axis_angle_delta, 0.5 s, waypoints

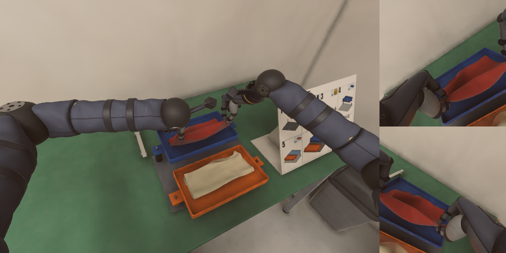R 619 -103 180, -6 11 -99, 89 45 0, 0, tips 14 32 124, 19 46 124, 6 45 63, -10 43 56, -22 42 51. L 540 64 164, 5 -11 -99, -89 -45 1, 1, tips 15 -26 124, 19 -40 122, 7 -45 63, -10 -43 56, -22 -42 51. Base. Head 3 45. Camera 131 3 616, 71 4 -71, 5 -100 0

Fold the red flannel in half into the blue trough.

right position: 4.5 2.3 5.5; rotation: -0.79 -0.47 -0.39 0.1; thumb: 0.2 1.4 -0.5; index: 0.1 -1.3 -0.6; middle: 0.0 0.0 0.0; ring: 0.0 0.0 -0.1; little: 0.0 0.0 0.0
left position: 4.3 2.3 5.6; gripper: 0.0; thumb: 0.2 -1.6 -0.4; index: 0.1 1.0 -0.5; middle: 0.0 0.0 0.0; ring: 0.0 0.0 0.0; little: 0.1 0.1 0.0
base: 0.0 0.0 0.0
